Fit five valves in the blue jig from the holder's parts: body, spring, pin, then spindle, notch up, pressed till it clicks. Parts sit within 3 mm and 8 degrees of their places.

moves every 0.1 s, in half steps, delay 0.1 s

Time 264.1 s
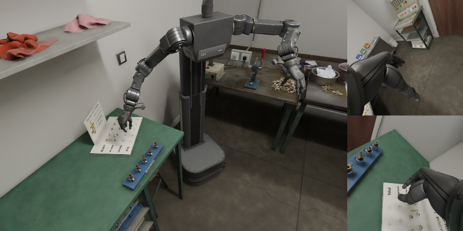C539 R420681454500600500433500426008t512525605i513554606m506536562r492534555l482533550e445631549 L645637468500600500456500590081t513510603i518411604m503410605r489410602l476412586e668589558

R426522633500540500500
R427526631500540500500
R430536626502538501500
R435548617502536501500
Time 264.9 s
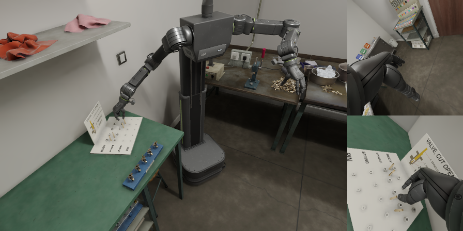C539 R401693488500600500411500455008t512525605i513554606m506536562r492534555l482533550e457632564 L645637469500600500456500590081t513510603i518411604m503410605r489410602l476412586e668589558

R499510506500502500500
hold
hold
hold
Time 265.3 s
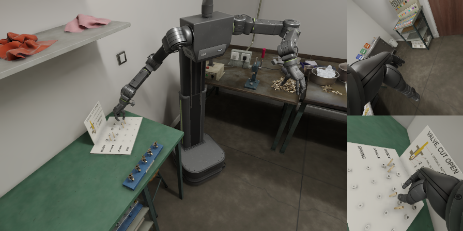C539 R401695489500600500410500456008t512525605i513554606m506536562r492534555l482533550e457632564 L645637469500600500456500590081t513510603i518411604m503410605r489410602l476412586e668589558

hold
hold
R498500499
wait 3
R500516500
R500532500e502508489
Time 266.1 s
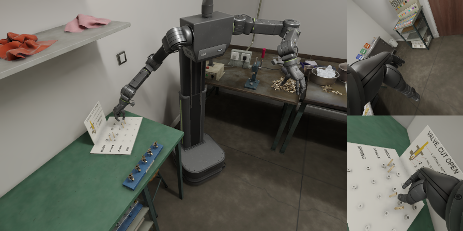C539 R401695489500600500410500456008t512525605i513554606m506536562r492534555l482533550e457633564 L645637468500600500456500590081t513510603i518411604m503410605r489410602l476412586e668589558

R500544500
R500546500
R497544501
R499540502t500503500i500496500
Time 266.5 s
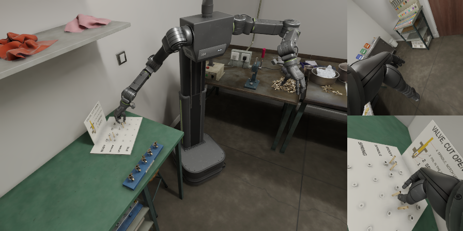C539 R401701489500600500410500456008t512525605i513554606m506536562r492534555l482533550e458635561 L645637468500600500456500590081t513510603i518411604m503410605r489410602l476412586e668589558

R499528502t500505500i500494500
R500516500t500505500i500494500
R499508502t500505500i501493500
Rt500505500i501494500
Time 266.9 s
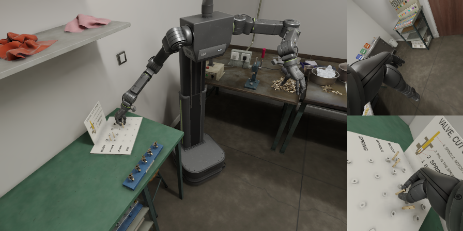C539 R401706489500600500410500456001t512529605i513549606m506536562r492534555l482533550e459636560 L645637468500600500456500590081t513510603i518411604m503410605r489410602l476412586e668589558

Rt500505500i501494499
Rt501504499i501494498l500500499
Rt501505497i501493497m500500498r500500498l500500498
Rt501506497m500500497
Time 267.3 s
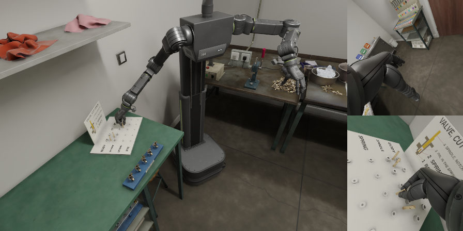C539 R401706489500600500410500456000t512530605i514546606m506536562r492534555l482533550e459636560 L645637469500600500456500590081t513510603i518411604m503410605r489410602l476412586e668589558

R499498502r500500497l500500498
R499490502t501505498i501495498m500500497l500500498
R501482503
R502482501t501505499m500500498r500501498l500501498
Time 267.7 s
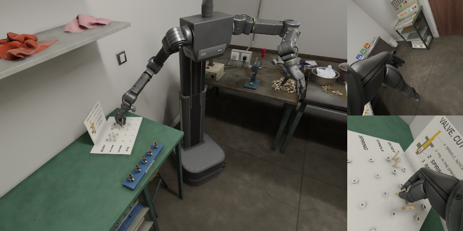C539 R401705489500600500410500456000t513530604i514546605m506536558r492534552l482533547e459636560 L645637468500600500456500590081t513510603i518411604m503410605r489410602l476412586e668589558

hold
hold
hold
hold
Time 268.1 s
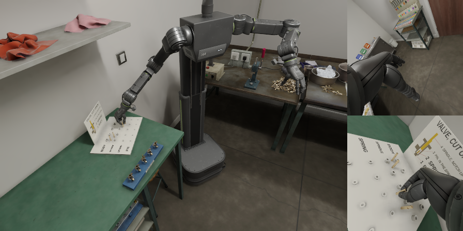C539 R401703489500600500410500456000t513530604i514546605m506536557r492535550l482534546e458636561 L645637469500600500456500590081t513510603i518411604m503410605r489410602l476412586e668589558

R504480493
R515460481
R535446455
R556442431500498500500
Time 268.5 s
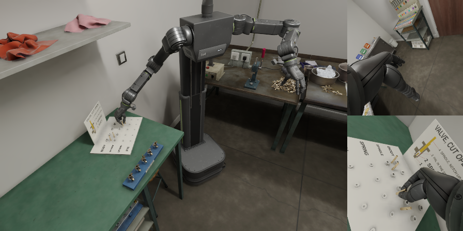C539 R403699486500600500410500456000t513530604i514546605m506536557r492535550l482534546e458635561 L645637469500600500456500590081t513510603i518411604m503410605r489410602l476412586e668589558

R572448410499498497500e495522460
R582456397e494530446
R586466390499498497500
R587472389499496497500
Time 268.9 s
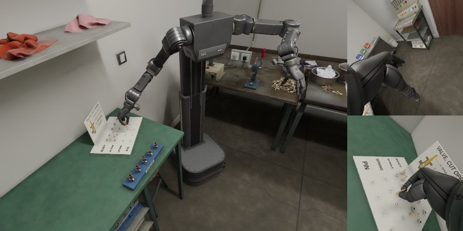C539 R415692471501600500411501455000t513530604i514546605m506536557r492535550l482534546e458640554 L645637468500600500456500590081t513510603i518411604m503410605r489410602l476412586e668589558

R587474389
R586476390502498497500
R580478396502498492500e479512405
R569480404504498489500e398444405
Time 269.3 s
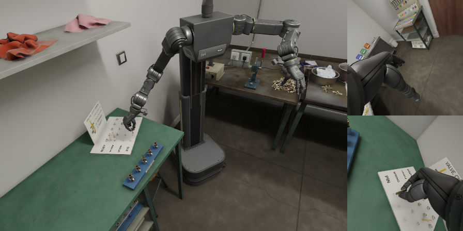C539 R429688453503600501411503454000t513530604i514546605m506536557r492535550l482534546e458645539 L645637468500600500456500590081t513510603i518411604m503410605r489410602l476412586e668589558

R564484412507498483500e350388391
R569488413511500481500e348360362
R575492409516502477500e392370339
R578498404517504478500e440394327
